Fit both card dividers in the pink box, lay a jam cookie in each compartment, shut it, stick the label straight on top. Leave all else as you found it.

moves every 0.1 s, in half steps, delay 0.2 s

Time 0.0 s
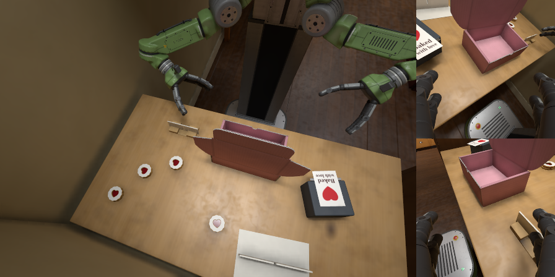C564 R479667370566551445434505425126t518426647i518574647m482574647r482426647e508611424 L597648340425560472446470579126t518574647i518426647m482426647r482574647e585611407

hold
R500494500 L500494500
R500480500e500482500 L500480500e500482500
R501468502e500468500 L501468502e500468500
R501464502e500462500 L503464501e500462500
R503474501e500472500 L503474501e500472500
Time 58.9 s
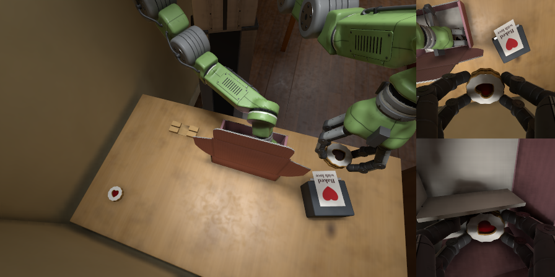C564 R541685307514595471592477470044t519470646i518530646m482531647r482469647e480613381 L566608288492599488587500450041t519528647i518471646m482471646r482528646e564581364

Rt500497500
R498490501i500504500
R498472501
R499452503i500504500
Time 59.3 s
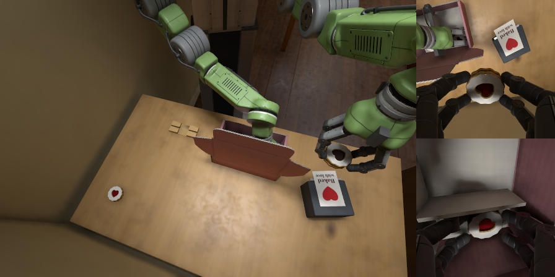C564 R541685307514595471593477470047t519468646i518531646m482532647r482468647e479613381 L566608288492599488587500450041t519528647i518471646m482471646r482528646e564581364

R501438502t500501500
R496430506502504499500t500501500i500501500
R487422513506510498500i500499500r500499500
R471426527515520493500
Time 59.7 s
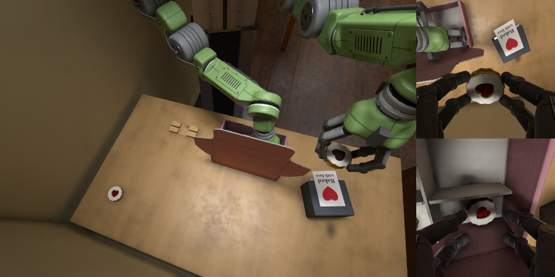C564 R540673307514595471592477469050t519468646i518534646m482532647r482468647e478610382 L566608288492599488587500450041t519528647i518471646m482471646r482528646e564581364

R450440545523534488500
R431452559529544486500
R423454566533550485500t500499500
R419454567537552485500
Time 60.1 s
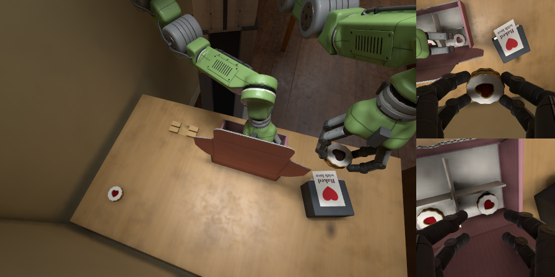C564 R532661315516597480582476448049t519468646i518533646m482532647r482468647e472605387 L566608288492599488587501450041t519528647i518471646m482471646r482528646e564581364

R419454567537552485500
R419456566534548488500
R417458560531542492500
R410458554527534497500
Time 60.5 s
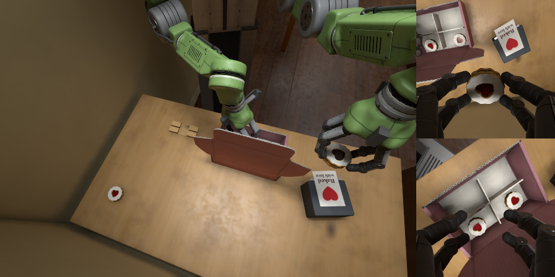C564 R516651329523597497555484418050t519467646i518533646m482532647r482468647e463599397 L566608288492599488587500450041t519528647i518471646m482471646r482528646e564581364

R403460545522526503500
R399464532515510512500
R398470516505494521500
R403478499497480528500
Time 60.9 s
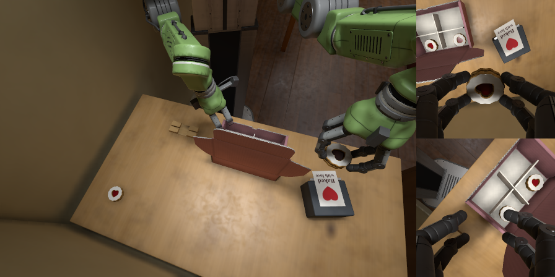C564 R497643338522597506540497408050t519467646i518533646m482532647r482468647e460599405 L566608288492599488587500450041t519528647i518471646m482471646r482528646e564581364

R411488486494472532500
R413498474491470530500
R409506463491472529500
R404514454489478525500
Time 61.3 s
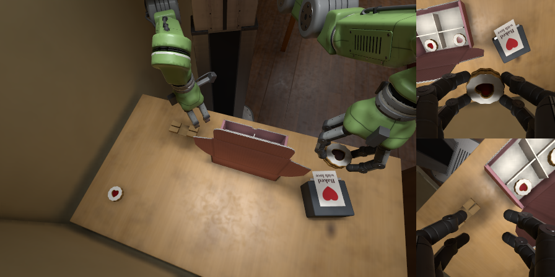C564 R478640335502600504555502416050t519467646i518533646m482532647r482468647e460600405 L566608288492599488587500450041t519528647i518471646m482471646r482528646e564581364

R402520449490484520500
R403526444492490515500
R404530442493494511500e500526456
R408534440494498508500
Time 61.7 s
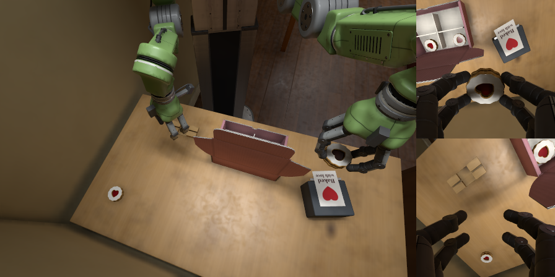C564 R458644324489599497564505423050t519467646i518533646m482532647r482468647e462608398 L566608288492599488587500450041t519528647i518471646m482471646r482528646e564581364

R410536440496502506500
R411538437494506502500
R412538435494508502500
R412540435496508499500
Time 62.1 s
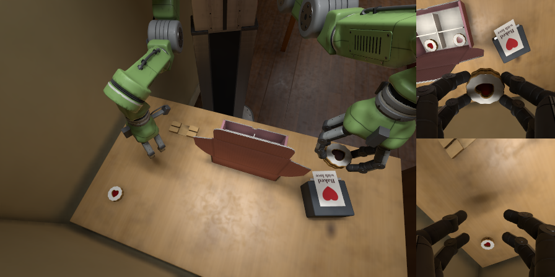C564 R440651311486599495563505423050t519467646i518533646m482532647r482468647e460612387 L566608288493599488587500450041t519528647i518471646m482471646r482528646e564581364

R412540435496508499500
R413540437496510499500
R414540434496510499500
R415540436496510499500
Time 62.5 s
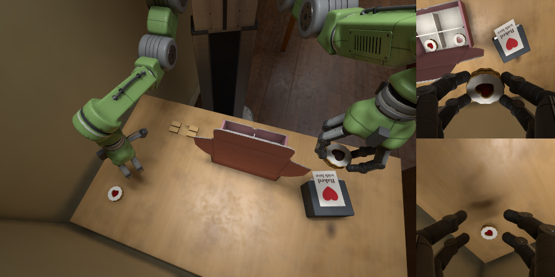C564 R423659298487599495558503419050t519467646i518533646m482532647r482468647e453613373 L565608288493599488587500450041t519528647i518471646m482471646r482528646e564581364

R416540438496510499500
R430540448496508499500
R454538465
R477528482496502501500
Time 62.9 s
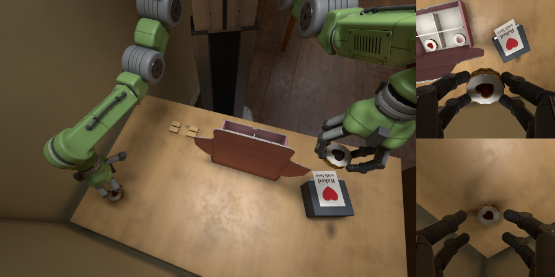C564 R406668285489599494553501415050t519467646i518533646m482532647r482468647e444611360 L565608288493599488587500450041t519528647i518471646m482471646r482528646e564581364

R492514496
R498502501
hold
hold
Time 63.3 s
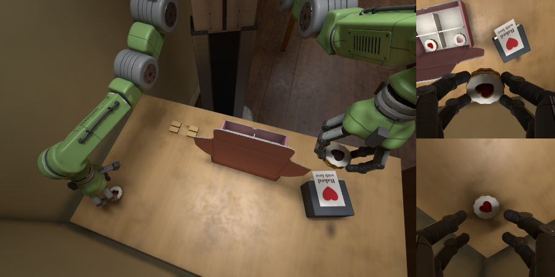C564 R403672283488599493552500415050t519467646i518533646m482532647r482468647e442611358 L565608288493599488587500450041t519528647i518471646m482471646r482528646e564581365

R503514501498496501500t500499500i500501500m500502500r500499500
R503532501498492501500
R503548503500490500500
R503550501500490500500r500499500 Lt500495498i501507499m501507499r501492498
